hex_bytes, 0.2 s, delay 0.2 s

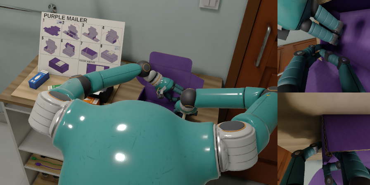R 238 968 1016, 8 84 54, -97 -5 22, 1, tips 0 -11 143, 12 8 145, -12 7 144. L 229 922 1047, 78 61 -14, -57 78 24, 0, tips 0 -3 141, 12 -12 148, -12 -10 149. Base. Camera 995, 2 64 76, 100 -4 0

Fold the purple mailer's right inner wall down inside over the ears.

800800800800800800ED78007EB806800826807800826807800800800800800800FFF80081E80B8007EC8188007DF819800800800
